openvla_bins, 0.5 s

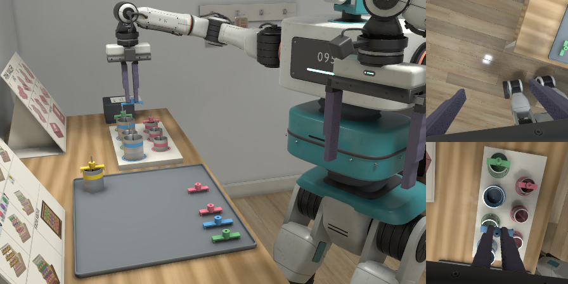R -255 -139 1468, 1 94 34, 96 -11 26, 15. L 244 37 742, 0 94 35, -65 -26 71, 128. Base. Camera 1351, -1 -94 -35

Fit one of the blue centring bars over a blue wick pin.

104 129 171 128 128 128 16 128 128 128 128 128 128 255 128 128 128
